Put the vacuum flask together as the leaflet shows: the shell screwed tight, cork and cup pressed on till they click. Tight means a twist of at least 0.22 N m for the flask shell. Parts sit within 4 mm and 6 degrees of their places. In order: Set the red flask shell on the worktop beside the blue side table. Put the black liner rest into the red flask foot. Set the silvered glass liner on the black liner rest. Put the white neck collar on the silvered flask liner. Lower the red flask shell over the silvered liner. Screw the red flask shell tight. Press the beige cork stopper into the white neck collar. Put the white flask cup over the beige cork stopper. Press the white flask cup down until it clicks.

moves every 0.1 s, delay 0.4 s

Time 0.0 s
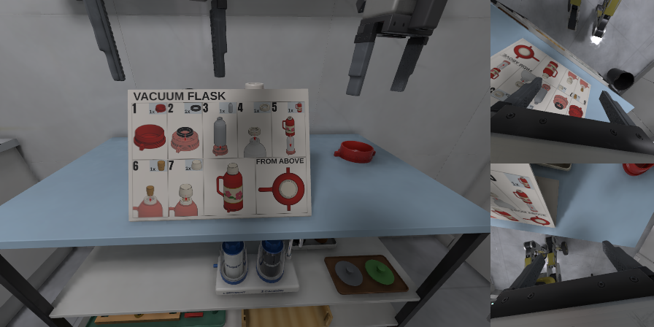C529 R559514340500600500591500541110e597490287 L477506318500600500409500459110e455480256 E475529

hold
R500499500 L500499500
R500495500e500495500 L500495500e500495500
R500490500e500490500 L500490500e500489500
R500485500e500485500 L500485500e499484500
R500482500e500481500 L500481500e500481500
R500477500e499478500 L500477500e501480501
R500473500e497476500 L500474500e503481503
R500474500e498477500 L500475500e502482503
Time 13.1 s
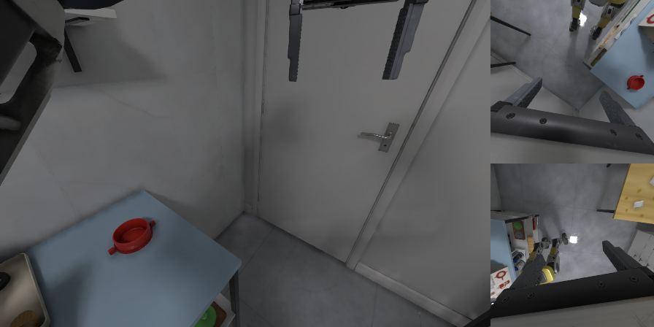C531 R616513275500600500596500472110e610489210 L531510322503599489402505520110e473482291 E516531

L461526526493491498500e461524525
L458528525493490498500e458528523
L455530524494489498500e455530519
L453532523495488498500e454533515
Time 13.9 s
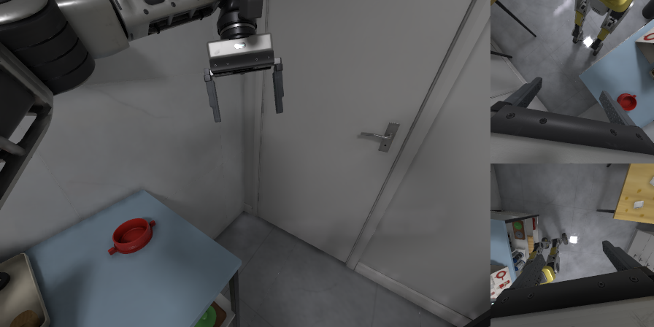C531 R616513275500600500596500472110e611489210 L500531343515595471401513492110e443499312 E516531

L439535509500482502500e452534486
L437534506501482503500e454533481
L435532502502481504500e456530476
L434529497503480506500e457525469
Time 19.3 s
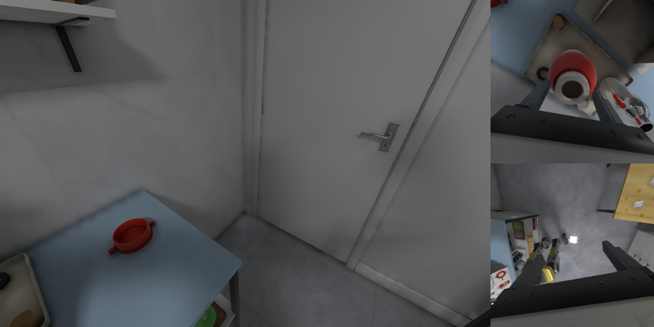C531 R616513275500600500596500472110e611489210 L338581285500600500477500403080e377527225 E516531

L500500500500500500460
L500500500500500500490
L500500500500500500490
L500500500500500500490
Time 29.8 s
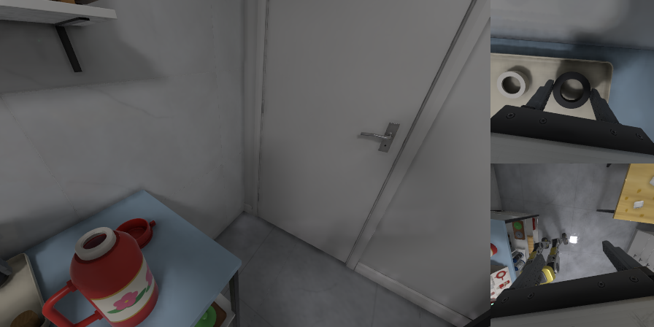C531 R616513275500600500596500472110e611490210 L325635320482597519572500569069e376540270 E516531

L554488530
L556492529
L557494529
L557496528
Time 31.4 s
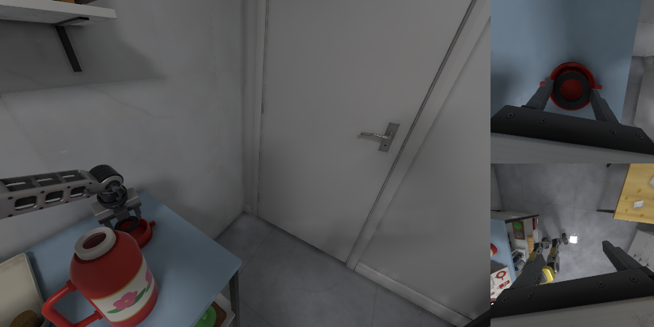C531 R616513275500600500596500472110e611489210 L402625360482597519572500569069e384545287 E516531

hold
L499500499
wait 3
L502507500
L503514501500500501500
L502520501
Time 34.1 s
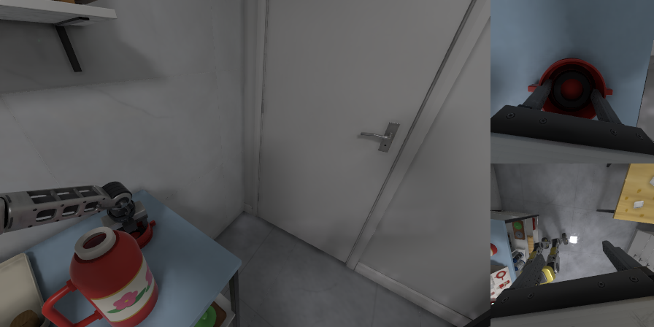C531 R616513275500600500596500472110e611489210 L402638360482596519572500569075e388551291 E516531

hold
L500492500
L500483500
L499475500
L496472499499499500500
L482470493499497499500
L468471485499495498497
L457471476500492497500
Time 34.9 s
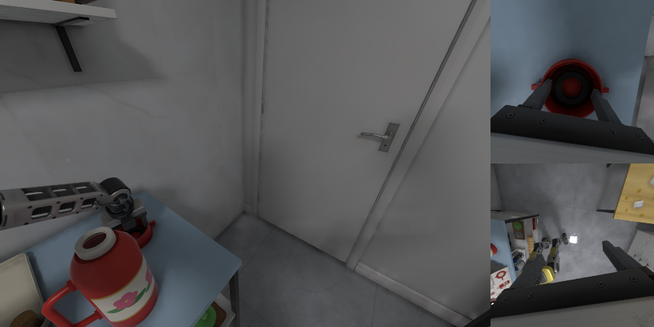C531 R616513275500600500596500472110e611489210 L402634360482596519572500569075e387549290 E516531

L453471470499489496497
L452472465499488495497
L454474462499487494497
L456475459498487495497
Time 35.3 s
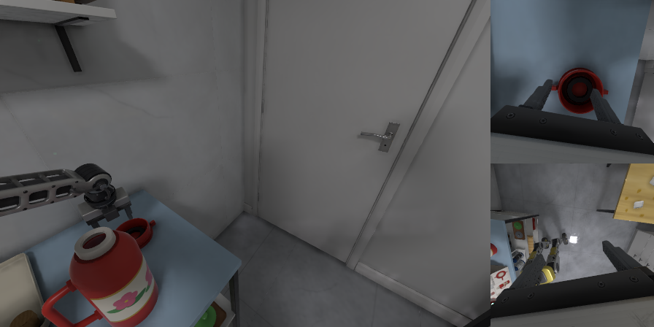C531 R616513275500600500596500472110e611489210 L393621355482597517568499573072e382544283 E516531

L458476457498487496497e493487460
L459476455498487496497
L460477454498487495497
L461477452497487495497
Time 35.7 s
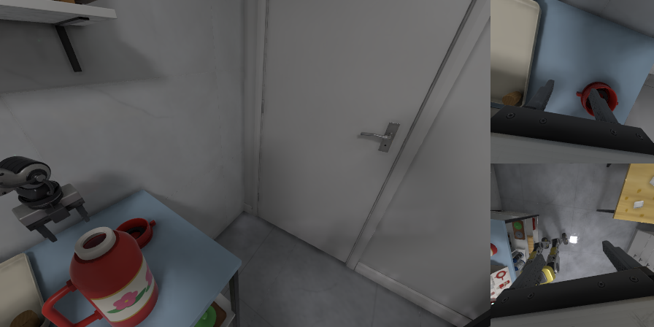C531 R616513275500600500596500472110e611489210 L373609340487598514554495584066e375535266 E516531

L463477451497487496500
L465478450498487497500
L466479448497487497500e506493469
L466479447497487496500e506495474
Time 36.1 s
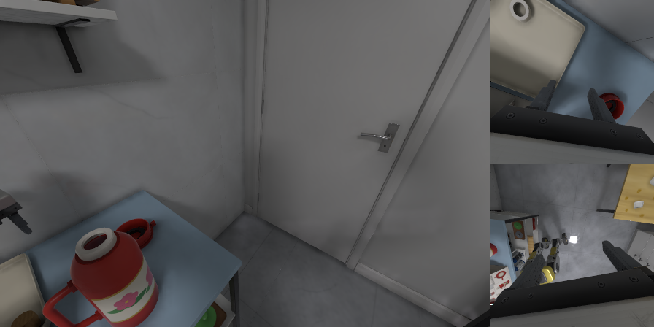C531 R616514275500600500596500472110e611490210 L355600321492599508536495593060e373530249 E516531

L467479447497487496500e506495478
L468480447497489497500e507493480
L469481446498491498500e507493482
L470481445498494499500e507495483
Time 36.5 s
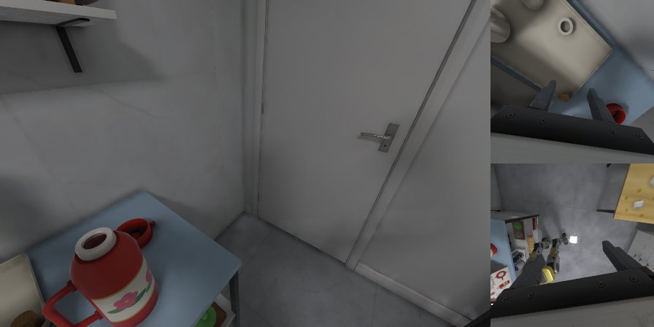C531 R616513275500600500596500472110e611489210 L340590299496600503517497598060e375525235 E516531

L471482444e506497485
L472483443e505499487
L473485443
L476488448
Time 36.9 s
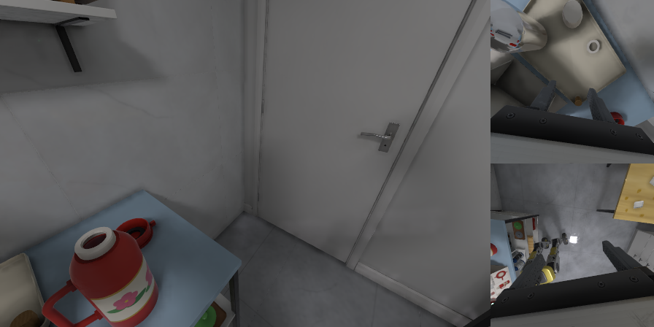C531 R616513275500600500596500472110e611489210 L327581277500600500502500600060e377522226 E516531

L481492455
L487497468
L491502480
L496503491
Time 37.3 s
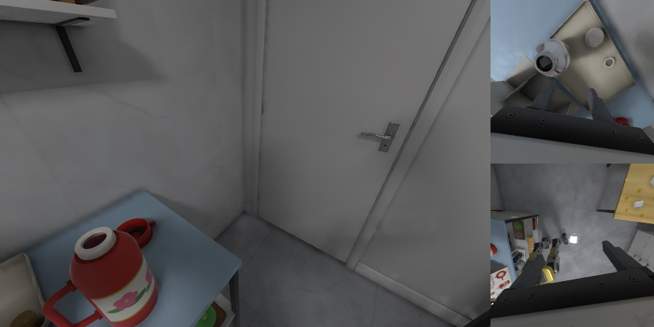C531 R616513275500600500596500472110e611490210 L315574253500600500501500600060e379522221 E516531

L498501497
hold
hold
L500508501501501500500
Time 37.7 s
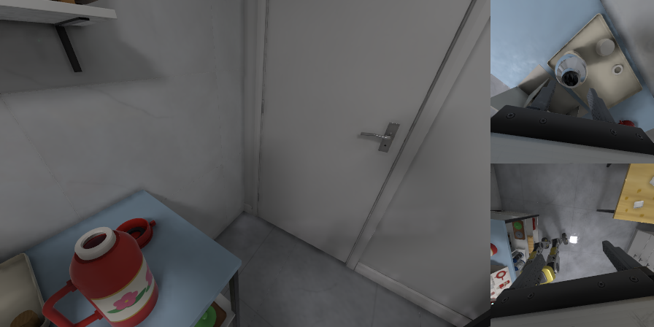C531 R616513275500600500596500472110e611490210 L310573240500600500501500600060e379522221 E516531

L500516501
L500521500
L500522500
L500519500
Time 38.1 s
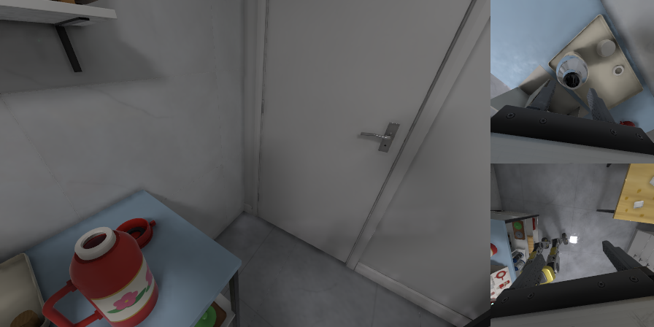C531 R616513275500600500596500472110e611490210 L310573240500600499501501600060e379523221 E516531

L500515500
L500508500
hold
hold
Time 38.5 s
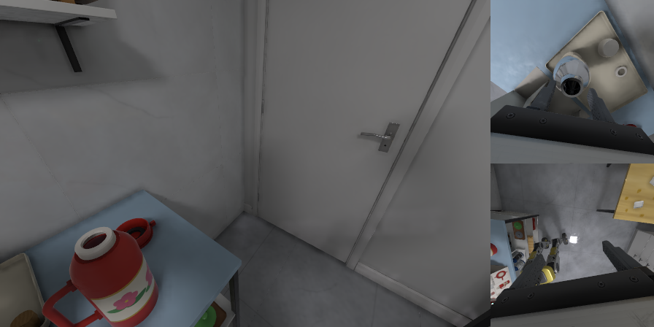C531 R616513275500600500596500472110e611490210 L310582240500600500502500600060e379526220 E516531

L500500500500500500494
hold
L500500500500500500494
hold
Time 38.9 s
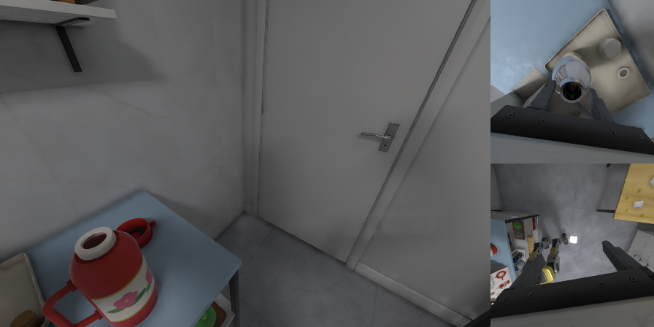C531 R616513275500600500596500472110e611490210 L310585240500600500502500600060e379528219 E516531

L500500500500500500494
hold
L500500500500500500494
hold
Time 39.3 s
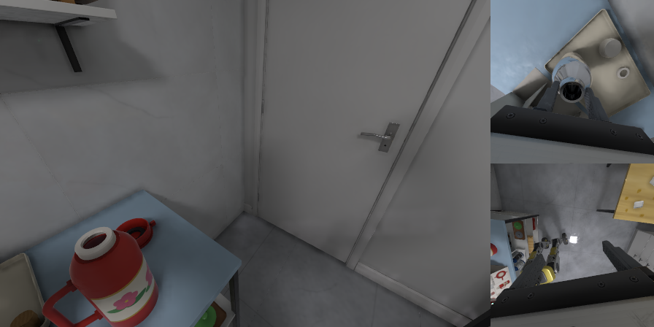C531 R616513275500600500596500472110e611490210 L310585240500600500502500600048e379528219 E516531

hold
hold
L500500500500500500494
hold
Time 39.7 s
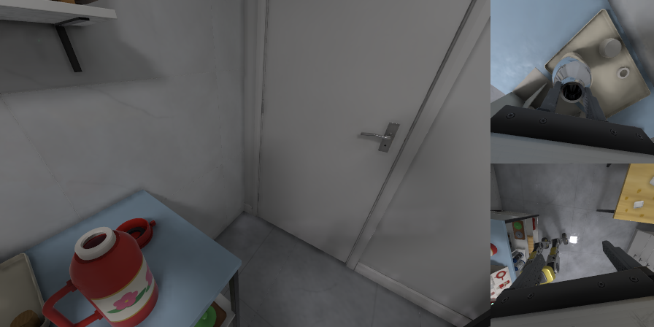C531 R616513275500600500596500472110e611490210 L310585240500600500502500600041e379528219 E516531

hold
L500493501
L501484503
L505474512
L510468522
L515469534e502486502
L520474541
L523480545
L525482545
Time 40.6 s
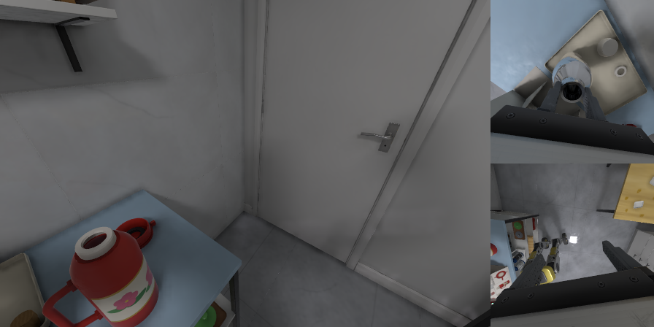C531 R616513275500600500596500472110e611490210 L311580242500600500502500600041e379525220 E516531

L527484546
L528486545
L530489545
L530490545e497497514
